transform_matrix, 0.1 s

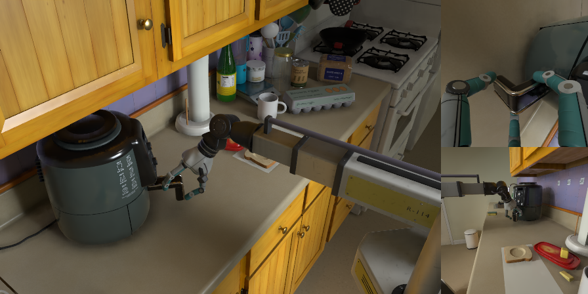R 476 613 84, -2 60 -80, 48 71 52, 72, tips 0 -44 147, 38 22 147, -38 22 147. Camera -451 610 881, 81 -11 -58, -14 -99 0
matrix: -0.878 0.478 -0.015 0.476 0.376 0.709 0.597 0.613 0.296 0.519 -0.802 0.084; gripper: 0.072; thumb: 0.000 -0.044 0.147; index: 0.038 0.022 0.147; middle: -0.038 0.022 0.147

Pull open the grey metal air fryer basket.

matrix: -0.878 0.478 -0.015 0.476 0.375 0.708 0.598 0.618 0.297 0.519 -0.801 0.084; gripper: 0.051; thumb: 0.000 -0.032 0.147; index: 0.027 0.016 0.147; middle: -0.027 0.016 0.147
